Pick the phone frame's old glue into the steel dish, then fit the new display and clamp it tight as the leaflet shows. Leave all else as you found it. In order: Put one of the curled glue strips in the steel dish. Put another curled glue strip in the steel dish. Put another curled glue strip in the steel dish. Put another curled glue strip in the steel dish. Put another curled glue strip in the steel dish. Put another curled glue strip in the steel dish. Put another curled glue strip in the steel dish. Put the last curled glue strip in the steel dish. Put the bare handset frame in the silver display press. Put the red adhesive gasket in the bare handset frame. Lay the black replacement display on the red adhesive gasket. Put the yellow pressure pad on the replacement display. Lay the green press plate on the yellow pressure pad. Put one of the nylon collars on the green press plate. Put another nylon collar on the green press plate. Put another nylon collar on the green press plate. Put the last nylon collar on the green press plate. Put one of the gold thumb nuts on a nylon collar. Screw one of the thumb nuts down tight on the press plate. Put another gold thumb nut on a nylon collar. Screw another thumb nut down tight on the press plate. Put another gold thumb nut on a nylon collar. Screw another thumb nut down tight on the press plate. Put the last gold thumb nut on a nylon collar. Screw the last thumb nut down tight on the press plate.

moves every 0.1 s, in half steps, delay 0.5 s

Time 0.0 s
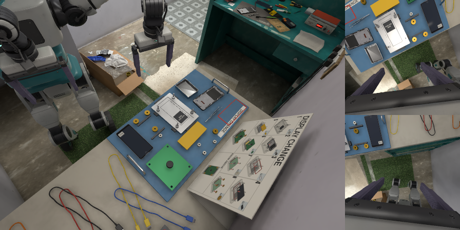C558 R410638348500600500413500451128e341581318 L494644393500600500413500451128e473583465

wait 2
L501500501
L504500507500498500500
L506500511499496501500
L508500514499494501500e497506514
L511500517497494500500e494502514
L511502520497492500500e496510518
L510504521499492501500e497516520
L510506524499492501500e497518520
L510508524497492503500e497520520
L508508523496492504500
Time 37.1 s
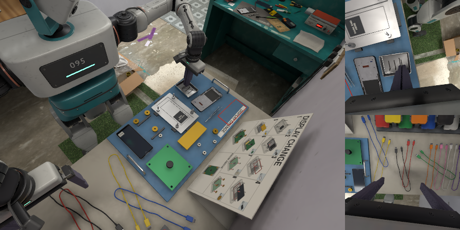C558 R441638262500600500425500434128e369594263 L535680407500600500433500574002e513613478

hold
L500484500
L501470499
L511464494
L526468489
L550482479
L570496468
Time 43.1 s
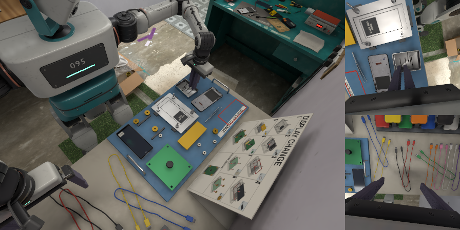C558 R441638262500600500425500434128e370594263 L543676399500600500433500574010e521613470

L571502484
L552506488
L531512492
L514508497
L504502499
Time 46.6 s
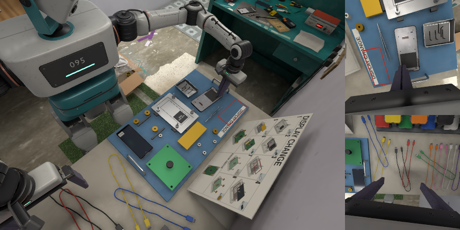C558 R441638262500600500425500434128e369593263 L575676391500600500434500575002e533613453

L428522509
L456528507
L479530504
L493526501
L500518500
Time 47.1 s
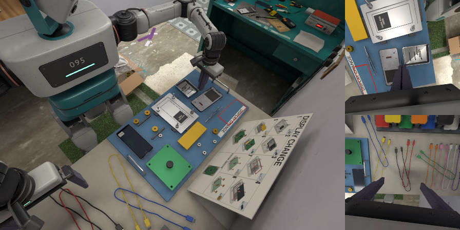C558 R441638262500600500425500434128e369593263 L548672395501600500433501574002e525612466

L501512499500500500510
L501506499500500500508
hold
hold
hold
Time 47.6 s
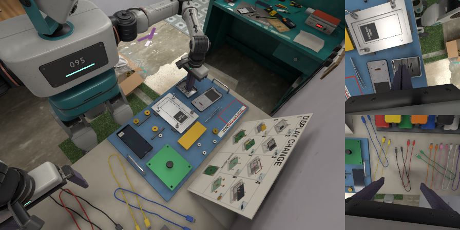C558 R441638262500600500425500434128e369593263 L537679397500600500432500574002e521612470

hold
hold
hold
L503484500
L508470503
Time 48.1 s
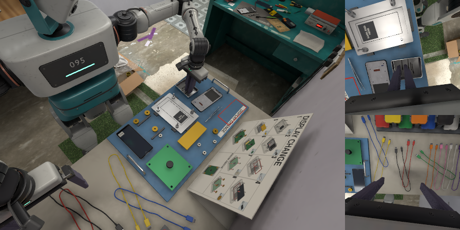C558 R441638262500600500425500434128e369593263 L537681396500600500432500574010e522612470

L528470506
L551478512
L573488518500502500500
L589496522
L592502522
L583508519
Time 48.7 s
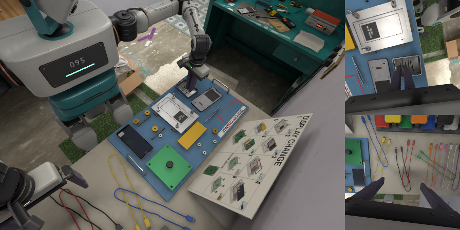C558 R441638262500600500425500434128e369593263 L539676397500600500433500574010e522612470

L561514516
L538518510500502497500
L518514504
hold
hold
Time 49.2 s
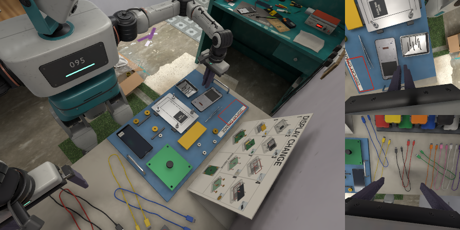C558 R441638262500600500425500434128e369593263 L560674402499600500433500574010e523612468

hold
L499500499
L497502497
L499508499
L500512500
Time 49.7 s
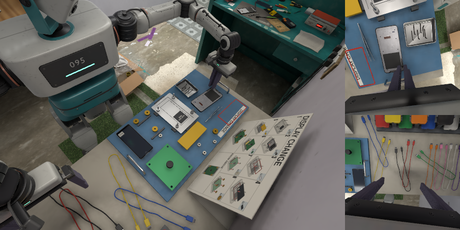C558 R441638262500600500425500434128e369593263 L567677404500600500434500575010e525613466

L500510500
L500508500
hold
L500502500
L500500500500500500490
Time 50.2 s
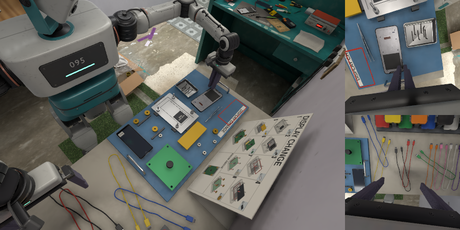C558 R441638262500600500425500434128e369593263 L567679404501600500434501575010e525613466

hold
hold
hold
hold
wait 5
L500486500
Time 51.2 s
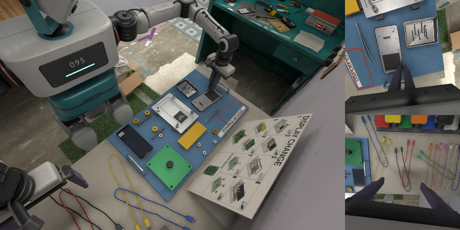C558 R441638262500600500425500434128e369593263 L567680404500600500434500575010e525613466

L497472500
L489472500
L477480500
L455490502
L433496503501498501500
L421500502
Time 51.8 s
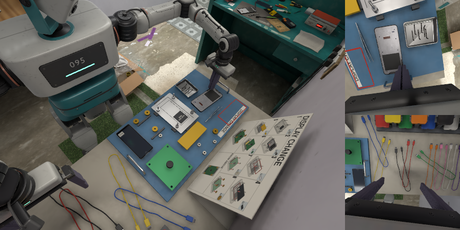C558 R441638262500600500425500434128e369593263 L567679404501600500434501575002e525613466

L414500500
L412500502499498501500
L415500502
L429500502
L446504502
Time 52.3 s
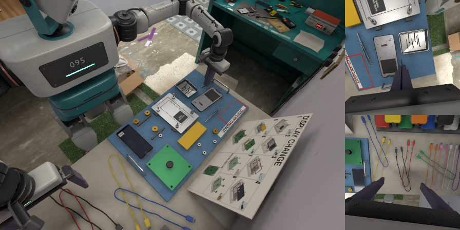C558 R441638262500600500425500434128e369593263 L557674404501600500433500575002e522612470

L467514501
L486524500500498503500
L496528499
L500524500500500500510
L500514500500500500508
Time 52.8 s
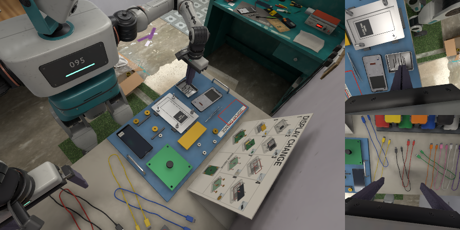C558 R441638262500600500425500434128e369593263 L535674404501600500433501574002e515610477

hold
hold
L501500501
hold
hold
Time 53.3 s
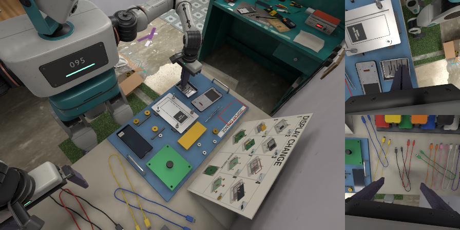C558 R441638262500600500425500434128e369593263 L530680404500600500432500573002e514610478

hold
hold
hold
L500484500
L501470499
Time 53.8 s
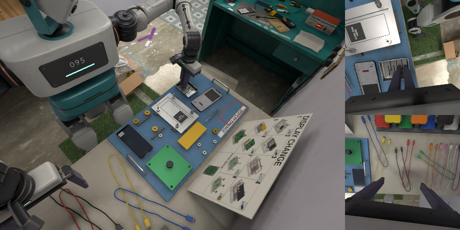C558 R441638262500600500425500434128e369593263 L530680405500600500432500573010e514610478

L511470497500488500500
L528478495500474500500
L552488491500452500500
L577496487500430500500
L591500484500416500500
L596500484500408500500
L599500484501406499500
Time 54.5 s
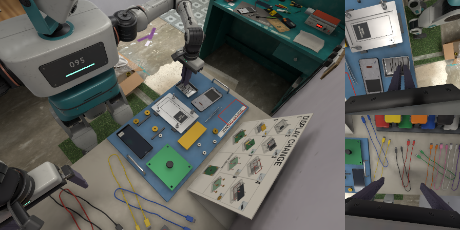C558 R441638262500600500425500434128e369593263 L532675404500600500427500569010e514610477

L601502483501406499500
L596504484500410497500
Re500502500 L585506487500420497500e529504455
L561514491499444499500
L538516493500466497500
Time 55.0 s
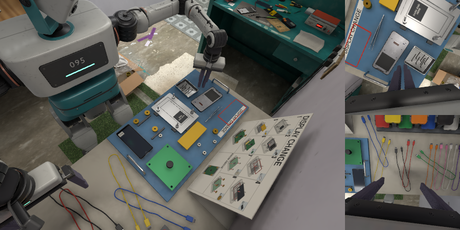C558 R441638262500600500425500434128e369593263 L555674400499600500400499502010e522612469

L517514497501484499500
hold
hold
hold
L503500503499500499500
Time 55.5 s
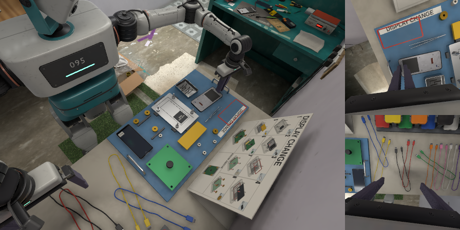C558 R441638262500600500425500434128e369593263 L576676397499600500422499437010e531614457

L503502503
L501508501
L500512500
L500512500
L500510500
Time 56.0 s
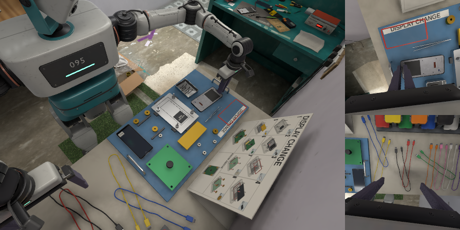C558 R441638262500600500425500434128e369593263 L578677396500600500425500434010e532614455

hold
hold
L500500500500500500490
hold
hold
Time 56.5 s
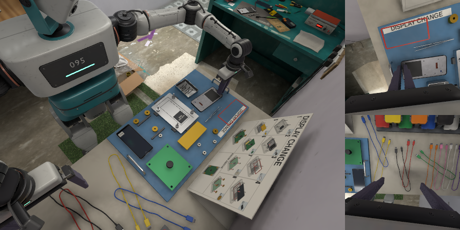C558 R441638262500600500425500434128e369593263 L578680397500600500425500434010e531614456

hold
hold
hold
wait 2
L500496500
L499490499
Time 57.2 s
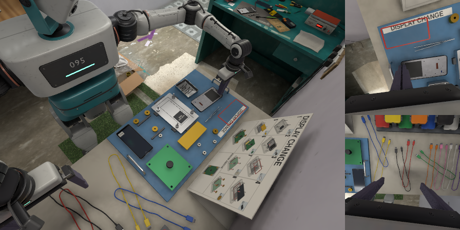C558 R441638262500600500425500434128e369593263 L578680397500600500425500434002e531615456

L490482498500510500500
L476478498500526500500
L452474497500550500500
L431474495500572500500
L417474492501586501500
L410476493501592501500
L408476492501594501500
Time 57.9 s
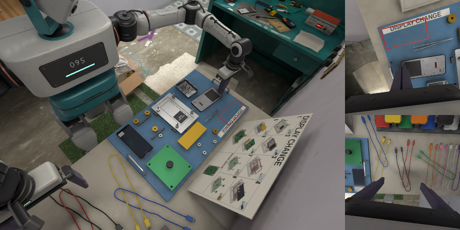C558 R441638262500600500425500434128e369593263 L577678397500600500423500436002e531614456

L408478492501594501500
L414482492500588503500
L424492493500578503500
L445508495499558501500
L465526495499536501500
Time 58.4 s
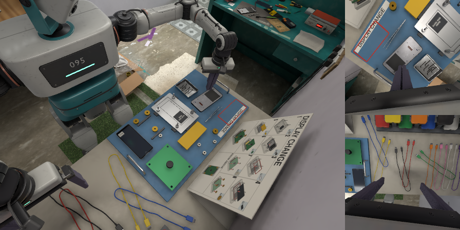C558 R441638262500600500425500434128e369593263 L558671395501600500400501500002e527613463

L484546498501516501500
L496558501
L500548500
L500530500499500499510
L500514500499500499508
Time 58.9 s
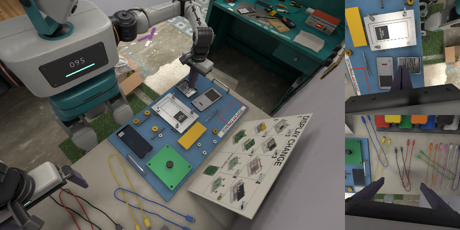C558 R441638262500600500425500434128e369593263 L537668393501600500427501569002e524612467

hold
hold
hold
hold
hold
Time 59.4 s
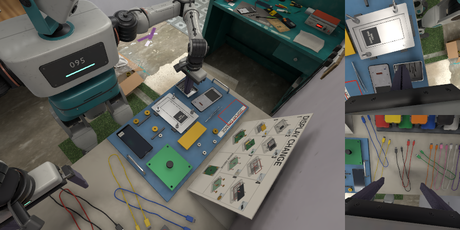C558 R441638262500600500425500434128e369593263 L535680393500600500433500574002e524612467

hold
L500486500
L503472500
L511474497
L526484495
L548492492
L569496491500502500540
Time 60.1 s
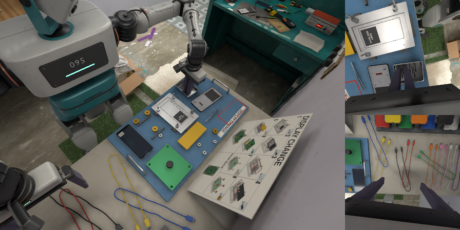C558 R441638262500600500425500434128e369593263 L535680393500600500433500574010e524612468

L584500488500502500540
L588500487500502500540
Re500500500 L575500488500502500540e520500469
L557502492500500497540
L534504495500500497540
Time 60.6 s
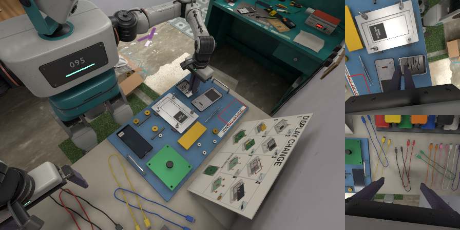C558 R441638262500600500425500434128e369593263 L543675392500600500433500574010e525613466

L514512497500500497537
L506518500
L501520501
L500514500500500500500
hold
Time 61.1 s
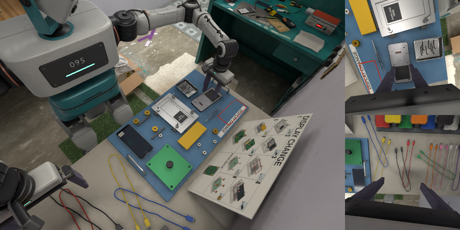C558 R441638262500600500425500434128e369593263 L562675389500600500434500575050e531614458

L500500500
hold
L500500500
L500506500
L500512500
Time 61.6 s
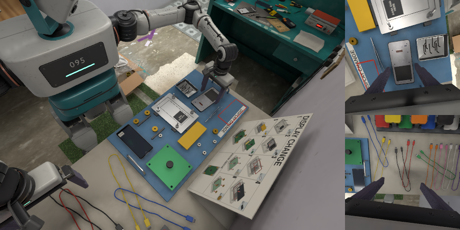C558 R441638262500600500425500434128e369593263 L563679389500600500434500575087e531614457

L500512500
L500508500
hold
hold
L500500500500500500485
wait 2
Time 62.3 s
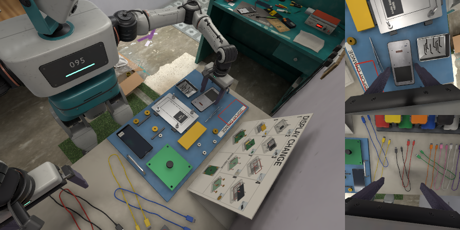C558 R441638262500600500425500434128e369593263 L563681389500600500434500575087e531615457

hold
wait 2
L500500500500500500494
hold
hold
L500484500
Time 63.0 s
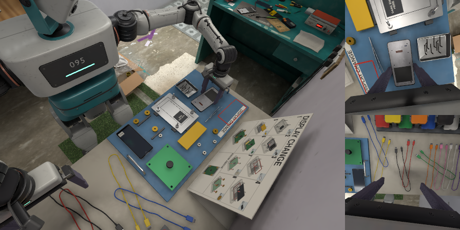C558 R441638262500600500425500434128e369593263 L563682389500600500434500575077e531615457

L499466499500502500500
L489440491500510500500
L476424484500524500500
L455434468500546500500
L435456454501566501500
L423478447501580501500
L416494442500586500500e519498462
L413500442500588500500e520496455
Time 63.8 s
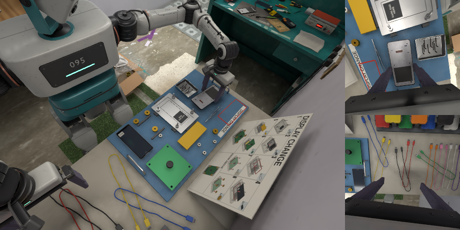C558 R441638262500600500425500434128e369593263 L562674388500600500436501577077e531614457

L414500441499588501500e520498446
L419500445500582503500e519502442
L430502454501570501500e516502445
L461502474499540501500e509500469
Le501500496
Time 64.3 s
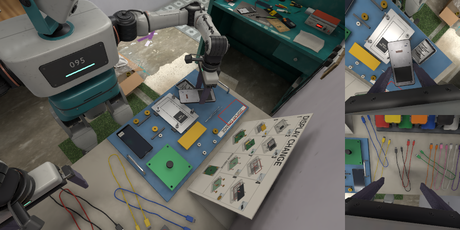C558 R441638262500600500425500434128e369593263 L545664376501600500495500600077e535613449

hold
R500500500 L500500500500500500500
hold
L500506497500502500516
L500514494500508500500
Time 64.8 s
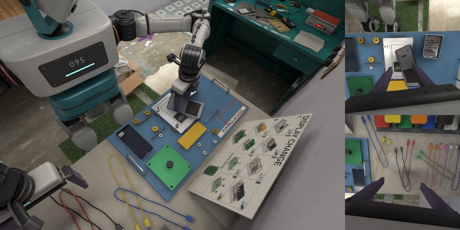C558 R441639261500600500425500434128e369593263 L526664363501600500558499581071e540613435

L499528490500516500500
L497544483500526500500
L499548482500528500500
L499538484500522500500
L499522490499514501500
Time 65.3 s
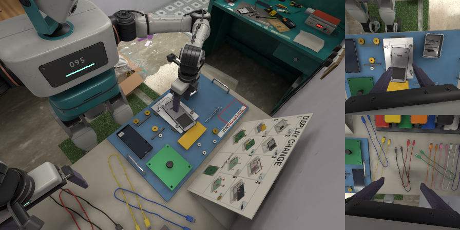C558 R441638262500600500425500434128e369593263 L525664363500600500559500581071e539613435

hold
hold
hold
L500506500
L500512500
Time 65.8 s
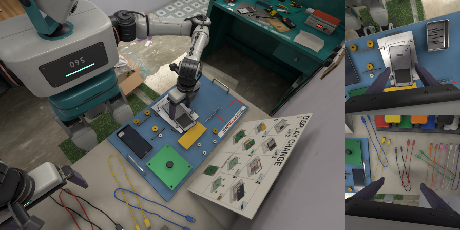C558 R441639262500600500425500434128e369593263 L525675359500600500575500567087e540617432

L500512500
L500508500
hold
hold
L500500500500500497485
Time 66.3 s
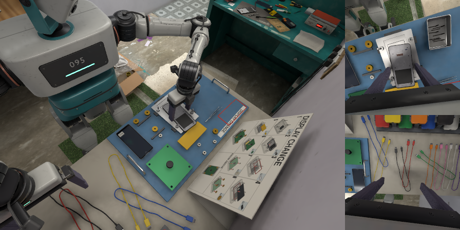C558 R441639262500600500425500434128e369593263 L525677359500600500576500565087e540617432

hold
L500500500500500500500
hold
hold
hold
